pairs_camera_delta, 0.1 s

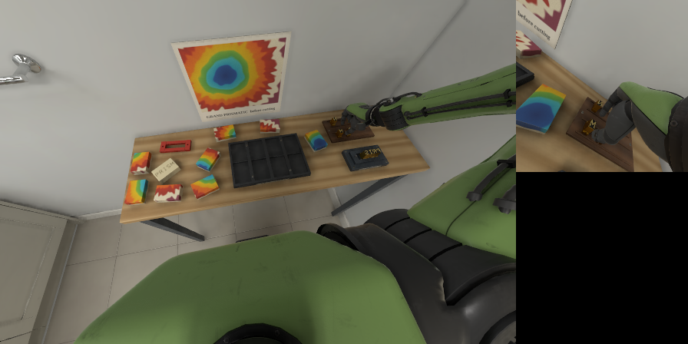R 343 -177 674, 4 36 93, -18 -92 36, 18, tips 15 24 125, 16 69 126, 6 44 74, -10 40 66. Base. Head -11 63. Camera 585, 0 -46 -89

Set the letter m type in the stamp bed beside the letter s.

position x=-5 y=+4 z=+11 rotation rx=-3.0 ry=+0.9 rz=-0.4 grip=-1 thumb thumb_x=+0 thumb_y=+0 thumb_z=+0 index index_x=+0 index_y=+0 index_z=+0 middle middle_x=+0 middle_y=+0 middle_z=+0 ring ring_x=+0 ring_y=+0 ring_z=+0 | base forward=+0 left=+0 turn_left=+0.0
